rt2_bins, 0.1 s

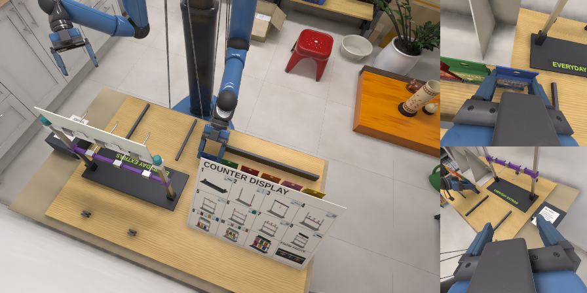R 416 -313 1112, 66 50 -56, 61 -79 0, 94. L 587 189 928, 77 -13 -62, -17 -99 0, 66. Base. Camera 985 257 1763, -48 -4 -88, -18 98 5

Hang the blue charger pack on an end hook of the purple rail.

0 128 128 128 128 128 128 0 128 128 128 128 127 128 81 128 128 128
